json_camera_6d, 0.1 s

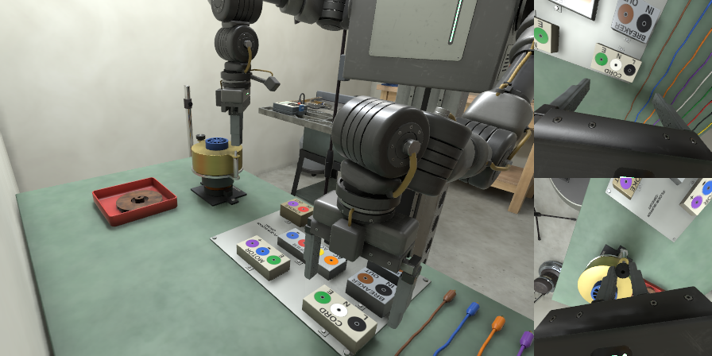R -72 -94 749, -3 92 40, -10 39 -91, 23. L 108 146 410, -3 92 40, 74 29 -60, 110. Base. Camera 1253, 3 -92 -40
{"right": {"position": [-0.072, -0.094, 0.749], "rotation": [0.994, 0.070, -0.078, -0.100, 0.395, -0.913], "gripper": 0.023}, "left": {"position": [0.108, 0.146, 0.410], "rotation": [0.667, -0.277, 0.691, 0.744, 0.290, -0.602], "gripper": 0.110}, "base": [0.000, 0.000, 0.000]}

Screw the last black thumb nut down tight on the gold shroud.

{"right": {"position": [-0.074, -0.088, 0.749], "rotation": [0.998, 0.053, -0.032, -0.050, 0.397, -0.917], "gripper": 0.000}, "left": {"position": [0.108, 0.146, 0.410], "rotation": [0.667, -0.277, 0.691, 0.744, 0.290, -0.602], "gripper": 0.110}, "base": [0.000, 0.000, 0.000]}
